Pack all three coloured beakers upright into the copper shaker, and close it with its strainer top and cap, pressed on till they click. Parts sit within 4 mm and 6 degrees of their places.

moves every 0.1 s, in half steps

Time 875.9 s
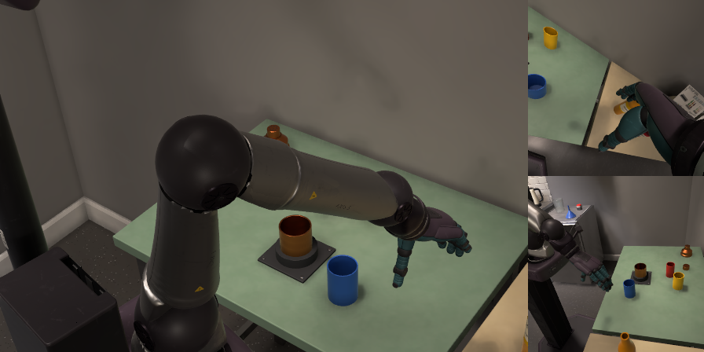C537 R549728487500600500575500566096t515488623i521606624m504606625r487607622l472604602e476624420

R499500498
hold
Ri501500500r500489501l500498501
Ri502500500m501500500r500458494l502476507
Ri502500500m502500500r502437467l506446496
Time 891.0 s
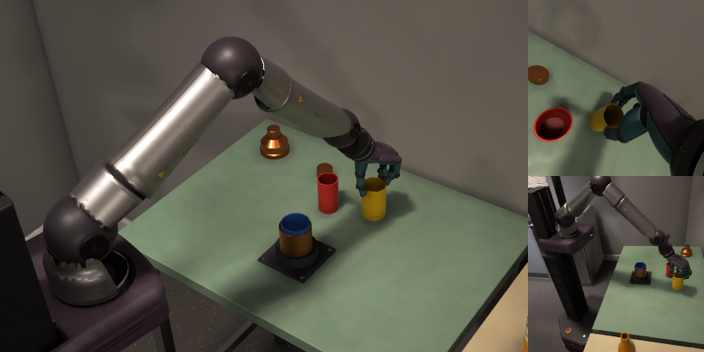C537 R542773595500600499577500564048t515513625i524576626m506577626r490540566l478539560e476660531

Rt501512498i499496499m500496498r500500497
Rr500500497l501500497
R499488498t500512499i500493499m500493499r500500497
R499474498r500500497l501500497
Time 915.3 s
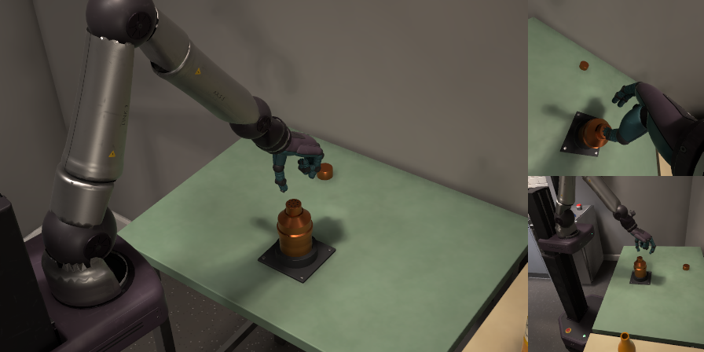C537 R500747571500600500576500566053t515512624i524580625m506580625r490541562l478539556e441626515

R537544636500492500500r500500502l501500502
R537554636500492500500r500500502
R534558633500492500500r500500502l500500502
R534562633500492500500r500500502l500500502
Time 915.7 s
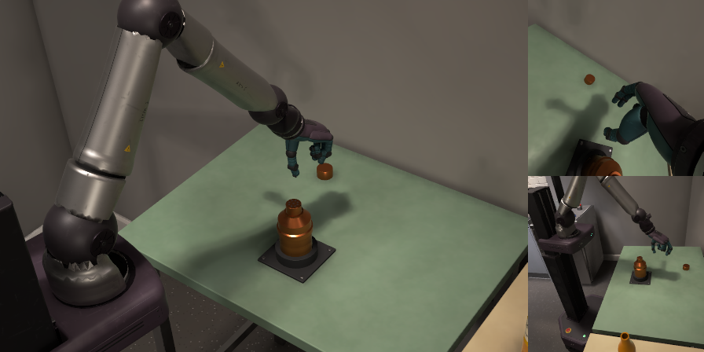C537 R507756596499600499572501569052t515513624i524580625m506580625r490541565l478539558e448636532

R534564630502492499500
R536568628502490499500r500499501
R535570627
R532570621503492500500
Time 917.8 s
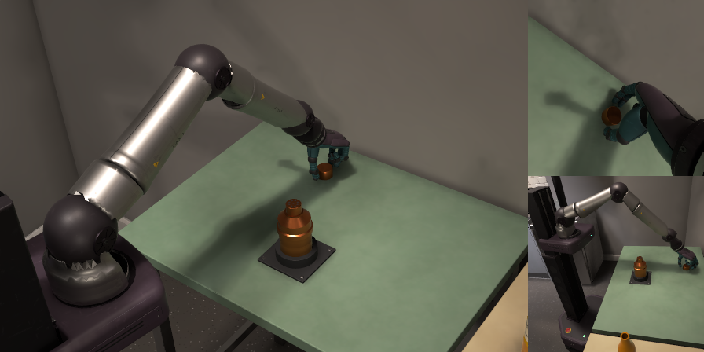C537 R517789633499600500566501575052t515513624i524580625m506580625r490540566l478539559e461677559

R499500498
hold
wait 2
Rt500505500i500495500m500495500
hold
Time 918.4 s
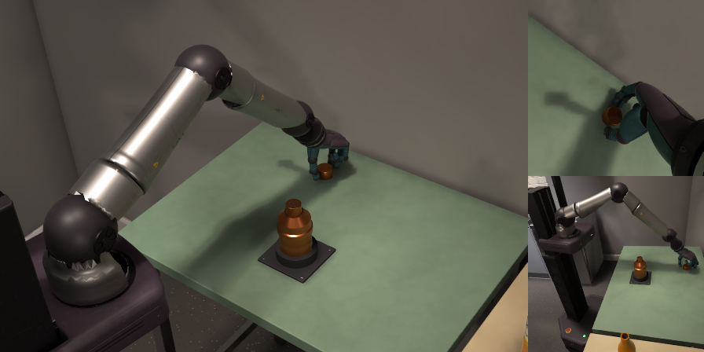C537 R517789633499600500566501575050t515514624i524579625m506579625r490540566l478539559e461677559

Rt500505500i500495500m500495500
Rt500504500i500495500m500495500
Rt500503500i500495500m500495500
Rt500503500i500495500m500495500
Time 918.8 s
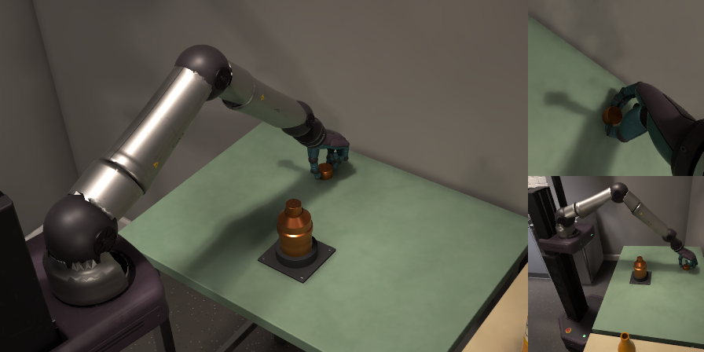C537 R517789633499600500566501575037t515520624i524571625m506571625r490540566l478539559e461677559

Rt500504500i500495500m500495500
Ri500495500m500495500
Rt500501500i500499500m500499500
Rt501517496i499493498m500493497r500500499l501500499
Rt503534489i498485495m499485493r500500497l501500497
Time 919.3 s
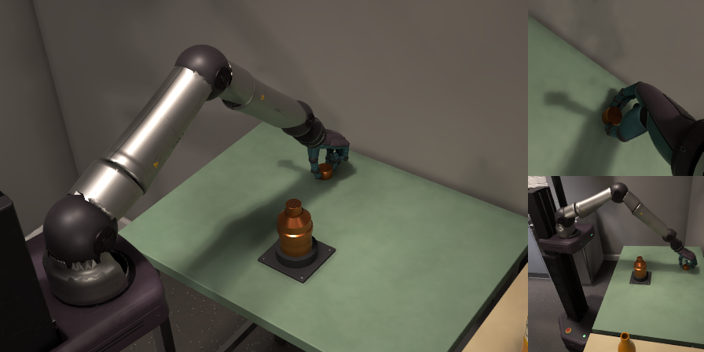C537 R517789633499600500566501575034t515520624i524569626m506569626r490540566l478539559e461677559

Rt505543482i497479493m499480491
R500494497m499480491r500500497l501500497
R499478496t505542481i497478492m500478490r500500497
R499456493t504542482i497477492l500500498
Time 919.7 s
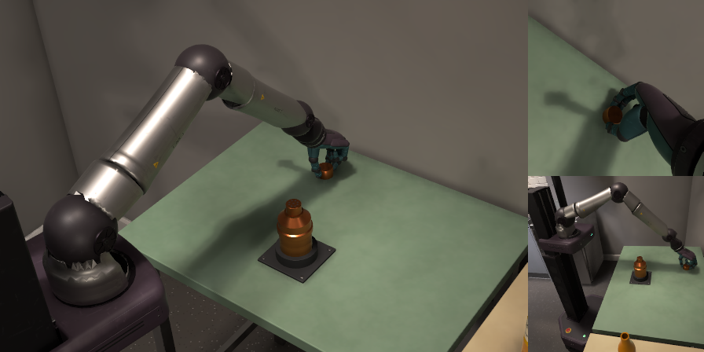C537 R517788633499600500566501575029t516524624i524568625m505568625r490540562l479539556e461677559

R496424483500502500500r500500497l500500498
R492398468
R484386443500504500500r500501497l500501498
R478384420500506500500
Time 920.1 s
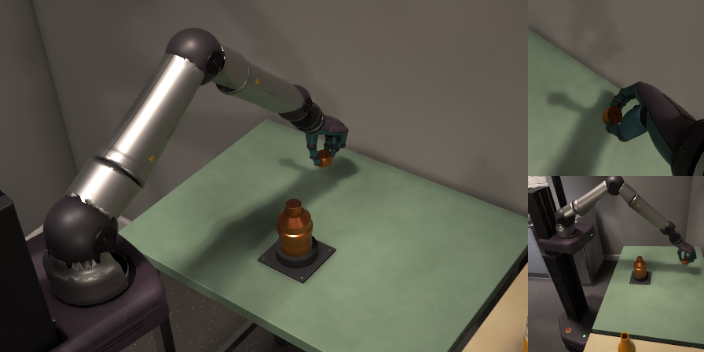C537 R516775629500600500567500574029t515523624i524567625m507568625r490540559l479540553e458665554

R473392398500506500500
R470402385500508500500r500501499l500501499
R467414375498508501500
R463424367498508501500
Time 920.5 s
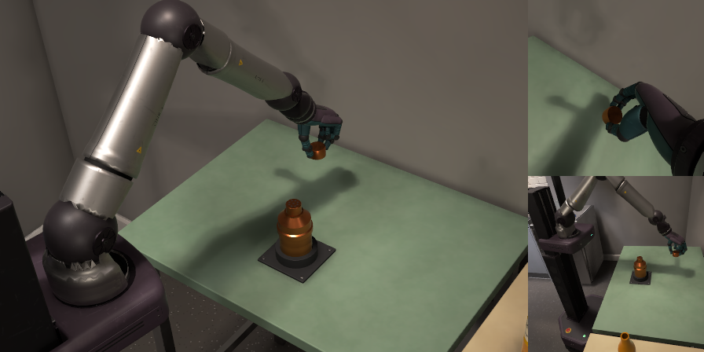C537 R512759613500600500570500571029t515523624i524567625m507568625r490541557l478541552e452646542

R462434363498508501500t505542481r499501499l500501499
R461442358
R461450356500506500500
R461456356500506500500
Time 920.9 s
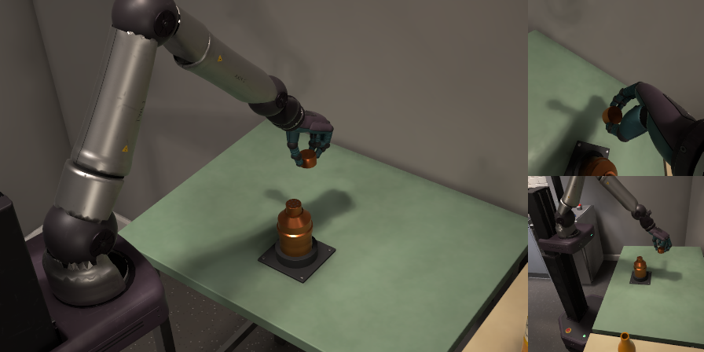C537 R507750594500600500573500569029t515523624i524567625m507568625r490542556l478542551e446632527

R461466358500506500500
R463476367498506501500
R469492390
R477502418498504501500
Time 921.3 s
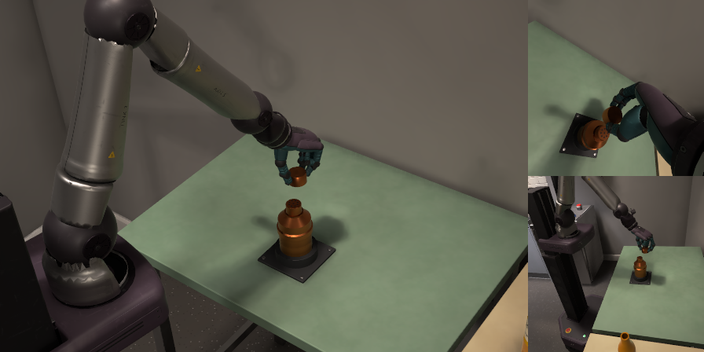C537 R501745572500600500575500566029t515523624i524567625m507568625r490542556l478542551e440625511

R485506450
hold
hold
R499500496
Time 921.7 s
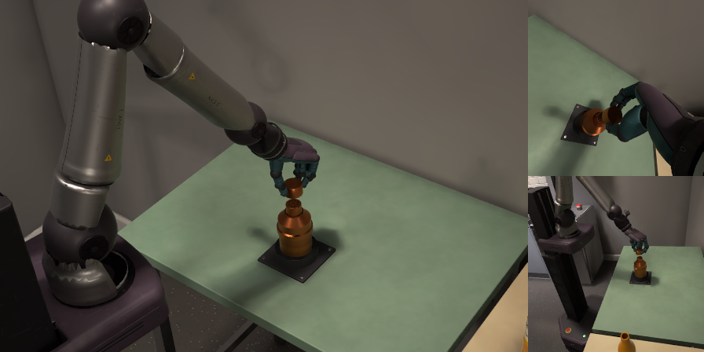C537 R498745564500600500576500565029t515523624i524567625m507568625r490542556l478542551e439624508

hold
hold
R501512502497500505500
R501524504492500509500
R504534507489500515500
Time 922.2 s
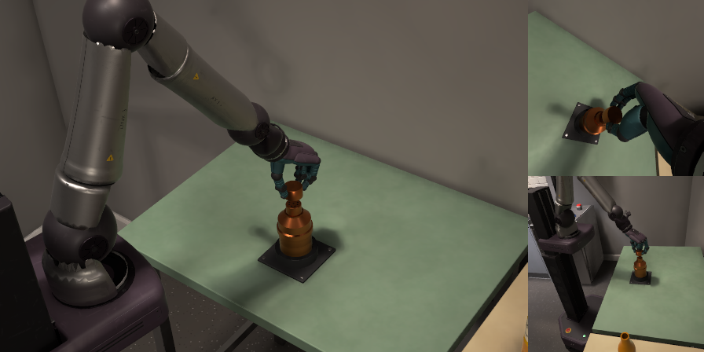C537 R498748564497600497576504565029t515523624i524567625m507568625r490542556l478542551e441624509

R506536508487500516500
R504530502
R500520497
R495512494503500497500
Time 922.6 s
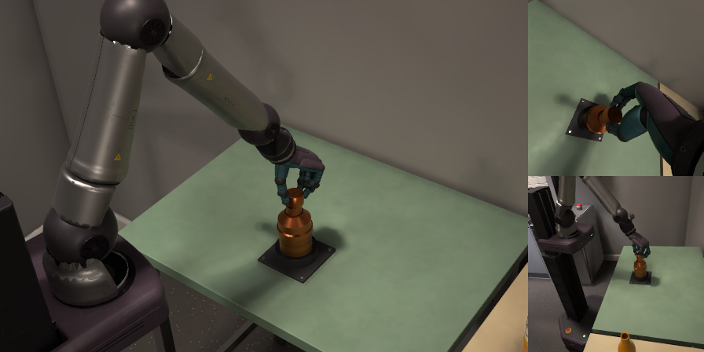C537 R499753565491599492575512565029t515523624i524567625m507568625r490542556l478542551e446627513

R490510490506500492500
R491510492511500485500
R495510494513500484500
R496508495511500488500
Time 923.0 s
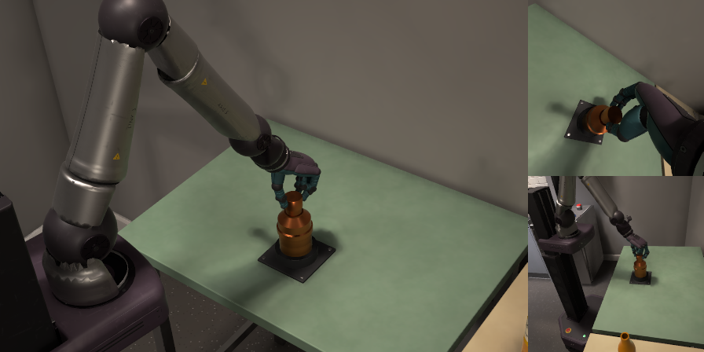C537 R498754564498600498576503565029t515523624i524568625m507568625r490542556l478542551e445627513

R499504496
R500500497503500497500
Rt506542481m498478491r500501499
R499498498
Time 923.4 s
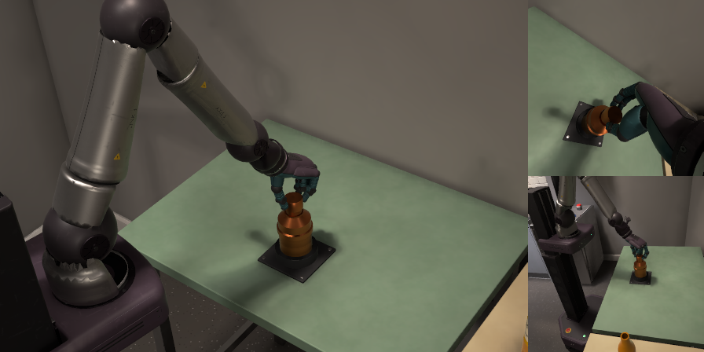C537 R498755564499600500576500565029t515524624i524568625m506568625r490542556l478542551e446627514

hold
hold
R500510497
R500520497
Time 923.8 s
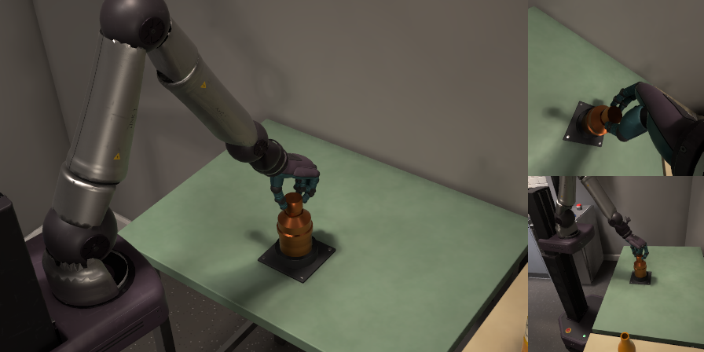C537 R498755564500600500576500565029t518524624i523568625m504567625r490543556l478542551e446627514

R500528497
R499528498t502542481m502480491
R499522498
R497522497
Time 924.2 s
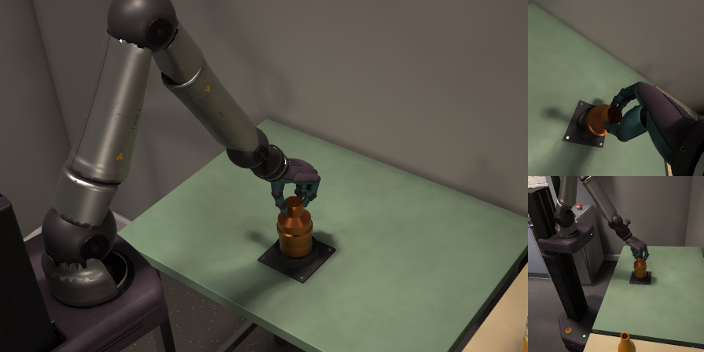C537 R498758564500600501576500565029t518523624i524568625m506567625r490543556l478542551e448629516

hold
R496516498
R496506498
R496494498
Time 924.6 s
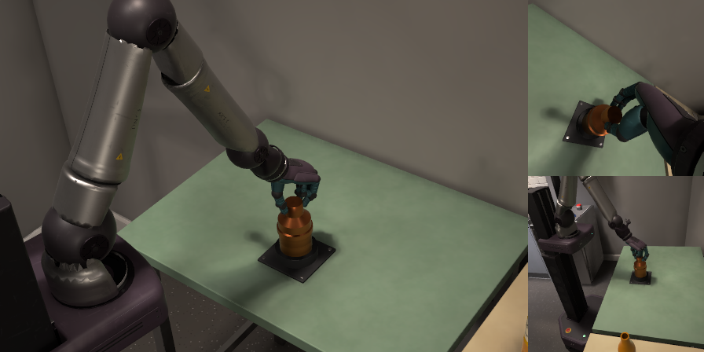C537 R498758564500600501576500565029t518523624i524567625m506567625r490543556l478542551e448629516

R496484498
R496476498
R497476497
hold
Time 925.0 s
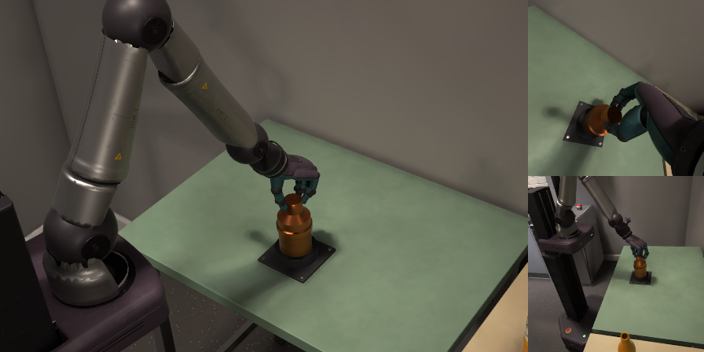C537 R498755564500600500576500565029t517523624i524567625m507567625r490543556l478542551e446628514

Rt504543481i497478492m499479490
hold
hold
R499504498
R499514498
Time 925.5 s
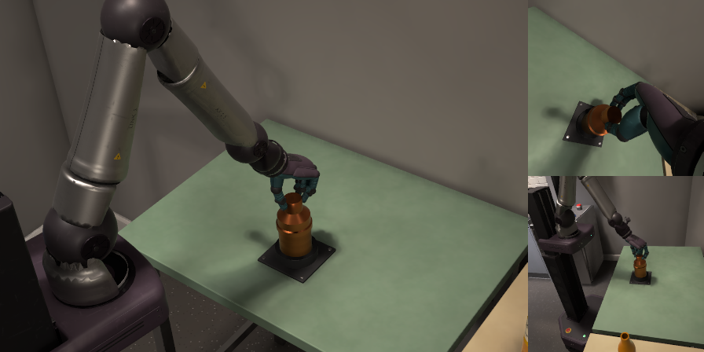C537 R498755564500600500576500565029t517523624i524567625m507567625r490543556l478542551e446627514

R499518498
R499516498
hold
hold
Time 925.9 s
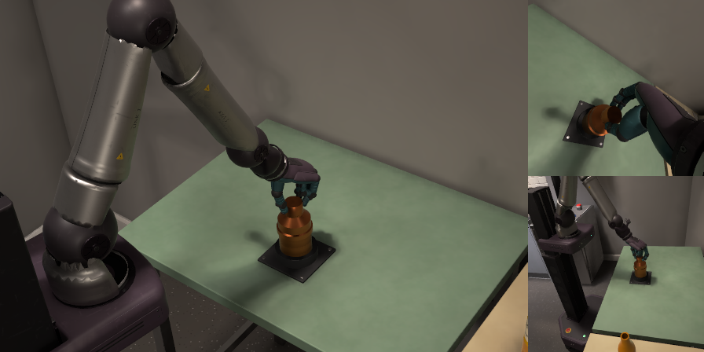C537 R498758564500600500576500565029t517523624i524567625m507567625r490543556l478542551e447629516

hold
Rt503533489i497483495m499483493
R497498497t501512498i499494499m499494498
R497484497t500499500i500501500m500501500
R497466497t500497500i500503500m500503500
R499438498t500496500i500505500m501505500
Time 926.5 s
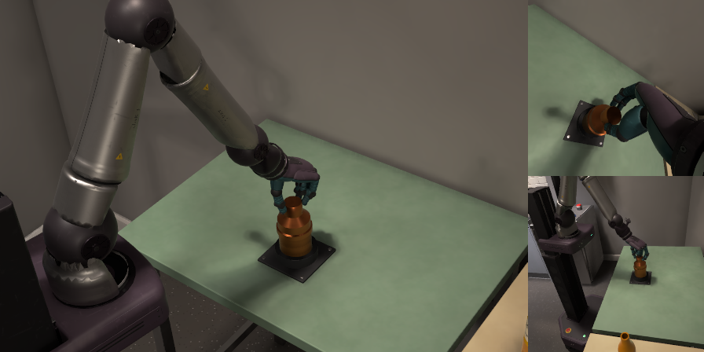C537 R498757564499600500576500565033t517521624i525569626m506569626r490543556l478542551e446628514

R500414497t499486499i500517499m500516499r500498504l501498503
R500400497t499480500i500523500m500525499r500499503l501497504
R500396497t499485500i499516500m500518500r500498506l500499504
R499410498t499493500m500507500r500499504l500499502
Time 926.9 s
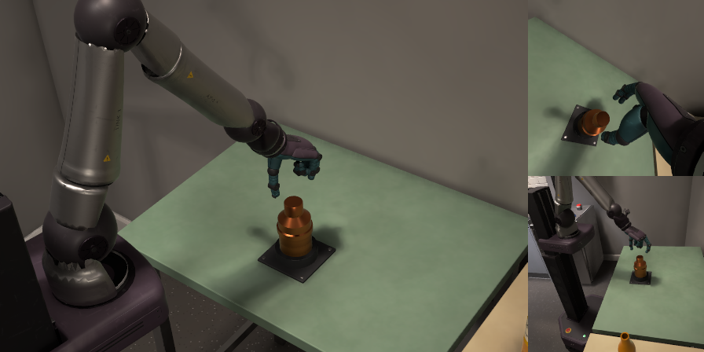C537 R498742564500600500576500565075t516502624i524591626m507592625r490541560l478540554e437623506

R499428498t499499500l500500502
R499456498r500500502
Rr500500502l501500502
Rt500501500r500500502
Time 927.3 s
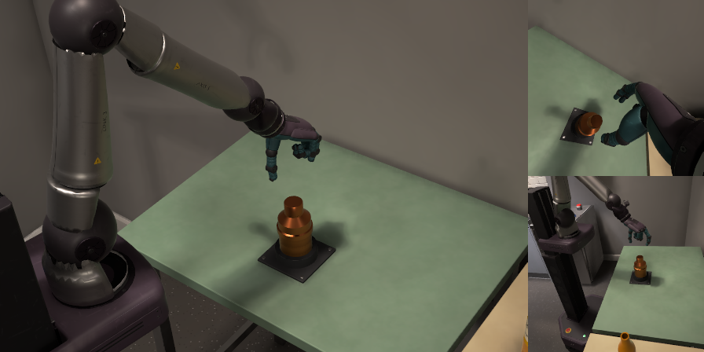C537 R498733564500600500576500565076t515501624i524592626m507592625r490540563l478540556e432621501

Rr500500502l500500502
Rr500500502l500500502
hold
hold
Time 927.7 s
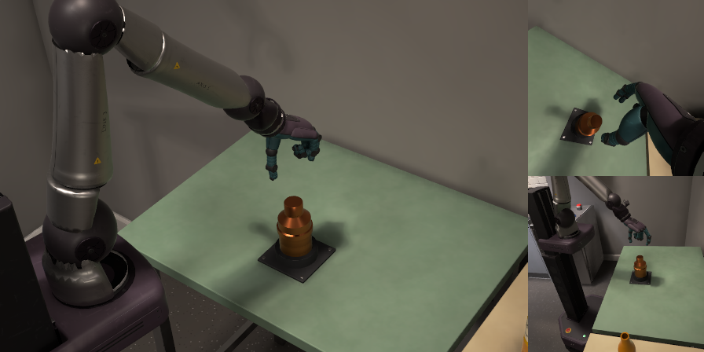C537 R498733564500600500576500565075t515502624i524592626m507592625r490540566l478539559e432621500

hold
hold
hold
hold
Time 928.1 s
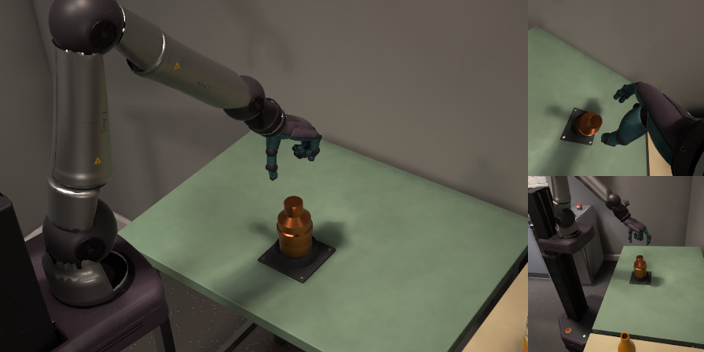C537 R498733564500600500576500565075t515502624i524592626m507592625r490540566l478539559e432621500

done
